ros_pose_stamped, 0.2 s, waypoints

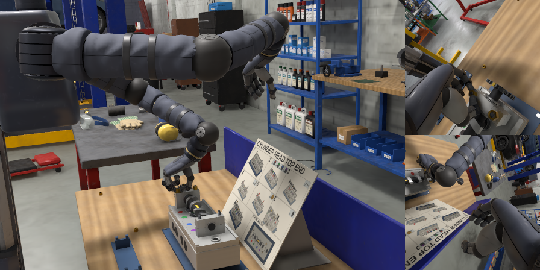R 641 -51 1234, 37 12 -92, -38 92 -4, 44, tips 15 17 124, 21 76 126, 4 76 125, -12 77 122, -27 78 110. L 414 112 923, 0 0 -100, 89 -45 0, 2, tips 18 -34 106, 19 -57 108, 7 -45 63, -10 -42 56, -22 -42 51. Base. Camera 54 -1274 1452, 30 92 -23, 95 -32 -5
right_pose: {position: {x: 0.6406, y: -0.0509, z: 1.2341}, orientation: {x: -0.195, y: 0.960, z: 0.020, w: 0.199}}
right_gripper: {position: 0.0443}
right_thumb: {thumb_x: 0.0147, thumb_y: 0.0168, thumb_z: 0.1240}
right_index: {index_x: 0.0211, index_y: 0.0764, index_z: 0.1257}
right_middle: {middle_x: 0.0036, middle_y: 0.0759, middle_z: 0.1249}
right_ring: {ring_x: -0.0122, ring_y: 0.0769, ring_z: 0.1219}
right_little: {little_x: -0.0271, little_y: 0.0785, little_z: 0.1096}
left_pose: {position: {x: 0.4137, y: 0.1122, z: 0.9232}, orientation: {x: -0.850, y: -0.526, z: 0.000, w: 0.000}}
left_gripper: {position: 0.0022}
left_thumb: {thumb_x: 0.0175, thumb_y: -0.0339, thumb_z: 0.1062}
left_index: {index_x: 0.0194, index_y: -0.0574, index_z: 0.1081}
left_middle: {middle_x: 0.0066, middle_y: -0.0448, middle_z: 0.0630}
left_ring: {ring_x: -0.0100, ring_y: -0.0421, ring_z: 0.0563}
left_little: {little_x: -0.0218, little_y: -0.0416, little_z: 0.0514}
base: {forward: 0.0000, left: 0.0000, turn_left: 0.000}

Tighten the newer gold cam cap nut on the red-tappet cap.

right_pose: {position: {x: 0.6399, y: -0.0504, z: 1.2343}, orientation: {x: -0.195, y: 0.960, z: 0.020, w: 0.199}}
right_gripper: {position: 0.0442}
right_thumb: {thumb_x: 0.0146, thumb_y: 0.0163, thumb_z: 0.1240}
right_index: {index_x: 0.0211, index_y: 0.0772, index_z: 0.1257}
right_middle: {middle_x: 0.0036, middle_y: 0.0766, middle_z: 0.1253}
right_ring: {ring_x: -0.0122, ring_y: 0.0762, ring_z: 0.1219}
right_little: {little_x: -0.0271, little_y: 0.0786, little_z: 0.1096}
left_pose: {position: {x: 0.4127, y: 0.1131, z: 0.9240}, orientation: {x: -0.902, y: -0.433, z: 0.000, w: -0.001}}
left_gripper: {position: 0.0000}
left_thumb: {thumb_x: 0.0175, thumb_y: -0.0344, thumb_z: 0.1058}
left_index: {index_x: 0.0193, index_y: -0.0569, index_z: 0.1076}
left_middle: {middle_x: 0.0066, middle_y: -0.0443, middle_z: 0.0636}
left_ring: {ring_x: -0.0100, ring_y: -0.0427, ring_z: 0.0561}
left_little: {little_x: -0.0214, little_y: -0.0416, little_z: 0.0514}
base: {forward: 0.0000, left: 0.0001, turn_left: 0.000}
